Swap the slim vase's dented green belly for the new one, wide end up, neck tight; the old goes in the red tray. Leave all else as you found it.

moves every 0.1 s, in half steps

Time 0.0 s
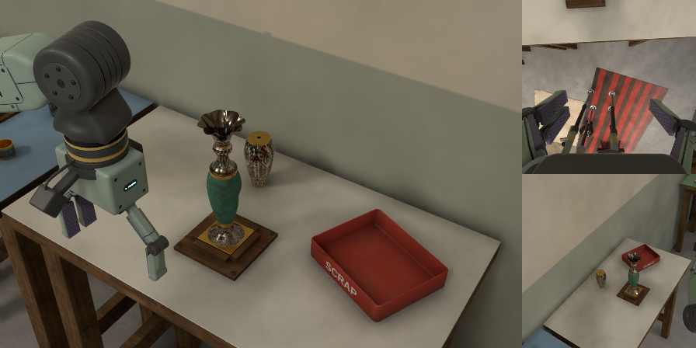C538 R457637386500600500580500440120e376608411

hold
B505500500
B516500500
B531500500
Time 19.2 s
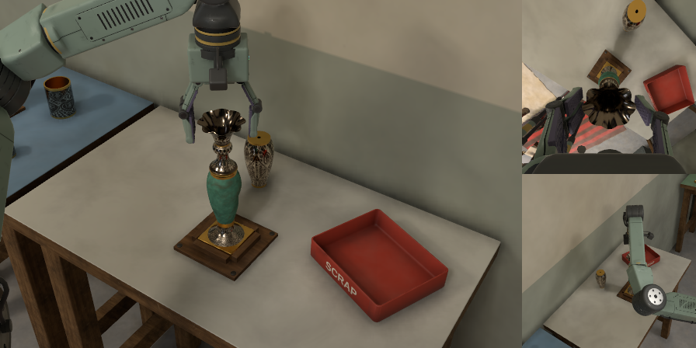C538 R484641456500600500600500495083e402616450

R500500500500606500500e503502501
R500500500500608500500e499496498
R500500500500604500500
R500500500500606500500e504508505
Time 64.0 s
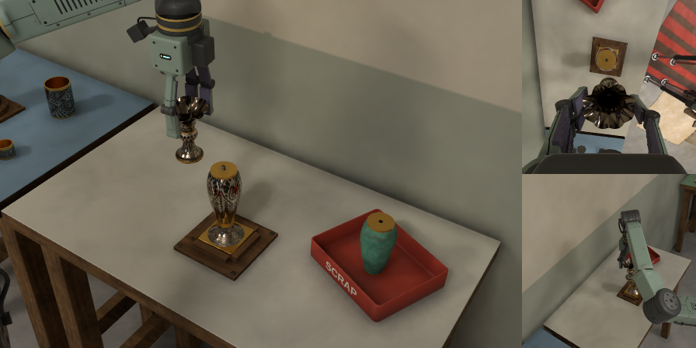C538 R472637460500600500458500409067e387607442

R582478472500490500500
R562498477500492500500
R538512486501494497500
R515512495e508508507
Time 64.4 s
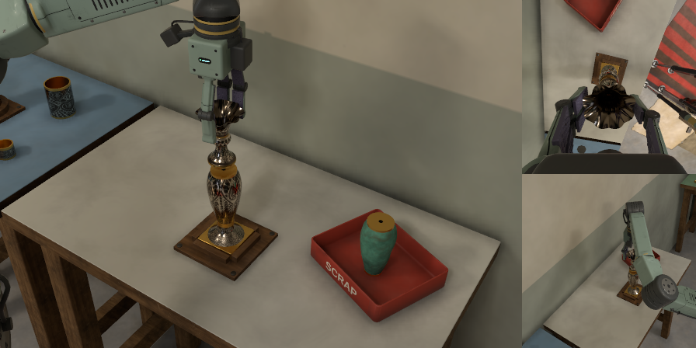C538 R484637456500600500464500407067e399603442

hold
hold
hold
hold
R500506500
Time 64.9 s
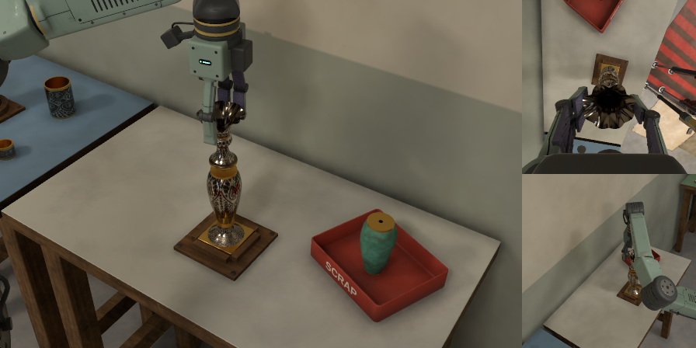C538 R484637456500600500464500407067e399604443

R499510498
R500512500
R500510500
R500508500
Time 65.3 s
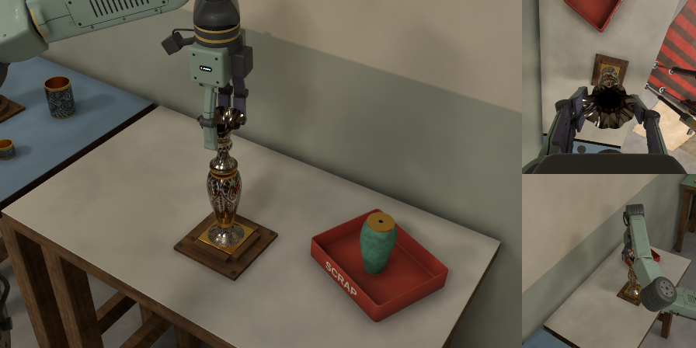C538 R484640456500600500464500407067e398605443

R500506500500508500500
R500504500500544500500
R500502500500582500500
R500502500500602500500
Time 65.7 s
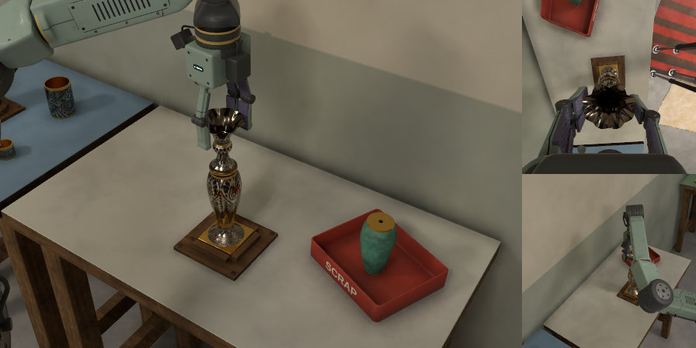C538 R484640456500600500430500429067e399608445

R500502500500608500500
R498502501500606500500e512544525
R498502501500606500500e507528514
R500502500500606500500e503512505
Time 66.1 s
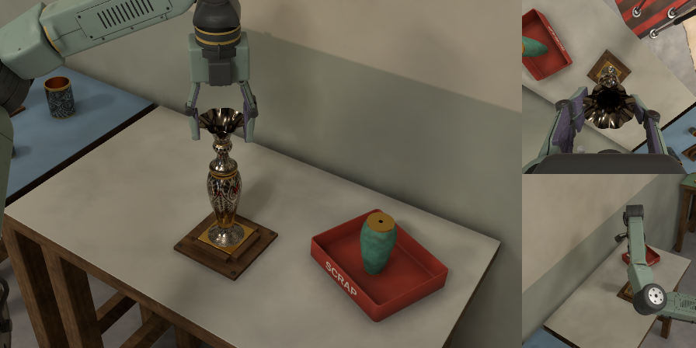C538 R484640456500600500400500499067e401615449

R500502500500604500500e500500500
R500502500500608500500e498502501
R498502501500606500500e497500499
R500502500500606500500e498502501
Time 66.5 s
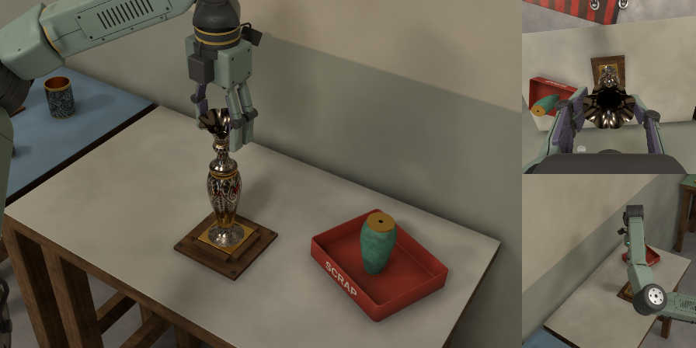C538 R484640456500600500429500570067e401616449

R500502500500606500500e498500501
R501502502500606500500e501502502
R501502502500606500500e497500499
R500502500500606500500e500502500
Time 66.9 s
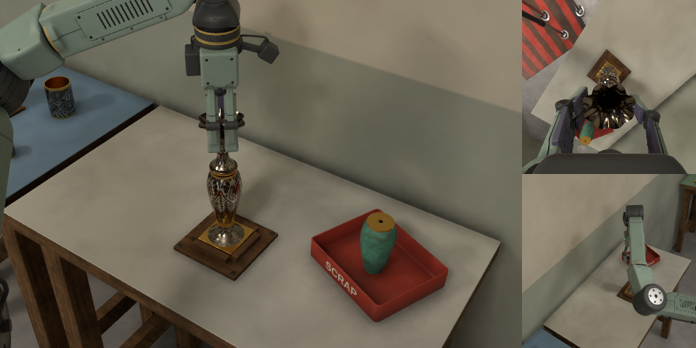C538 R484640456500600500499500600067e401616449

R500502500500604500500e500500500
R500502500500608500500e501502502
R500502500500608500500e500498500
R502502499500606500500e503502501
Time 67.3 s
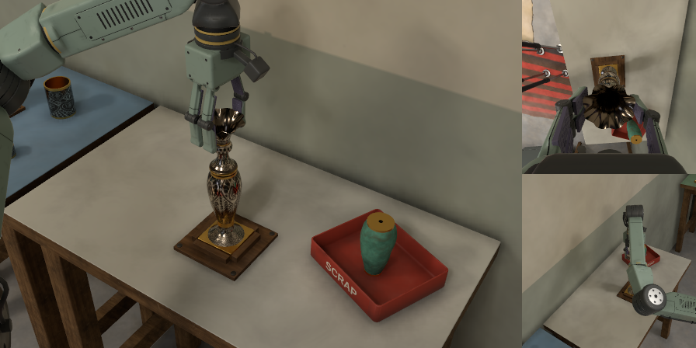C538 R484640456500600500570500571067e401616450

R502502499500604500500e499498498
R502502499500606500500e500502500
R502502499500606500500e500500500
R502502499500608500500e501502502
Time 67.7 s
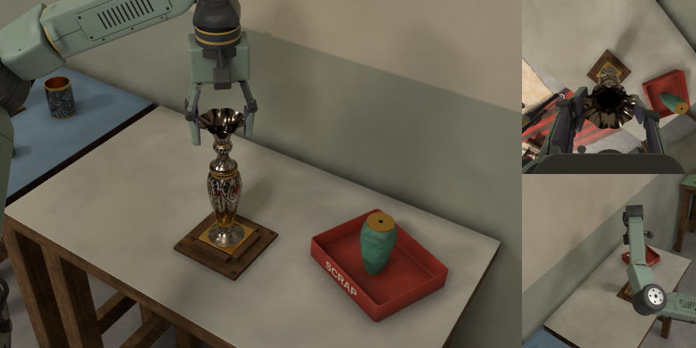C538 R484640456500600500600500501067e402616450

R500502500500608500500e497498499
R500502500500608500500e500502500
R499502498500606500500e500500500
R499502498500608500500e501502502
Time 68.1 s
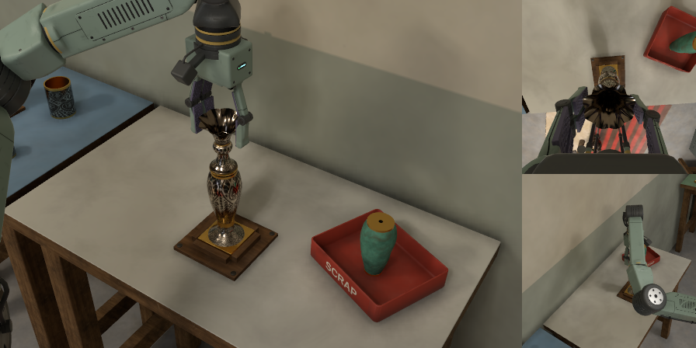C538 R484640456500600500572500430067e402616450

R499502498500600500500
R500502500500564500500
hold
R499502498500504500500
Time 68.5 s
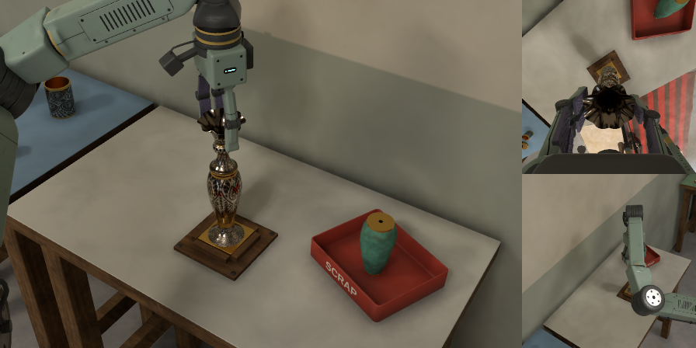C538 R484640456500600500540500408067e403618451

hold
hold
R500504500500498500515
hold
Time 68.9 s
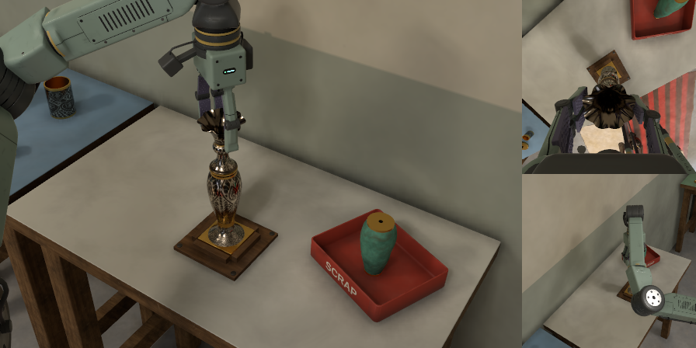C538 R484641456500600500540500408070e402618451

hold
R500500500500500500500
hold
hold
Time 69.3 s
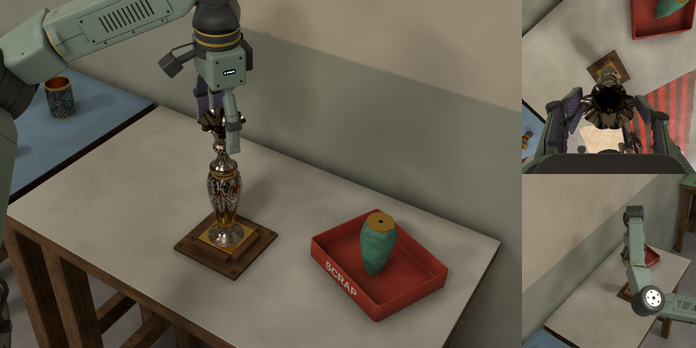C538 R484641456500600500540500408083e402618451

R500500500500492500500
R500500500500456500500
R500498500500418500500
R500498500500398500500e486460480
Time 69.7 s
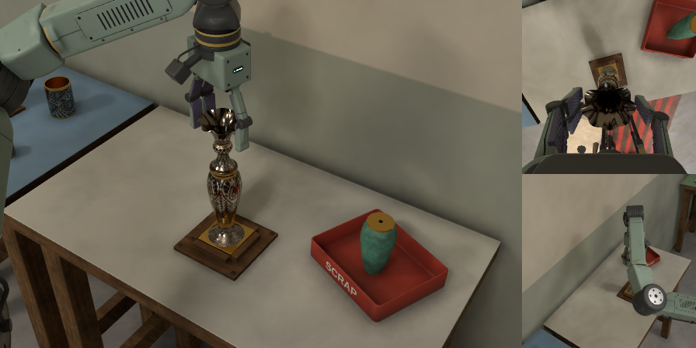C538 R484641456500600500573500431083e401616449

R500500500500394500500
R500500500500392500500
R500500500499396498500e493478486
R500498500499394498500e495486489
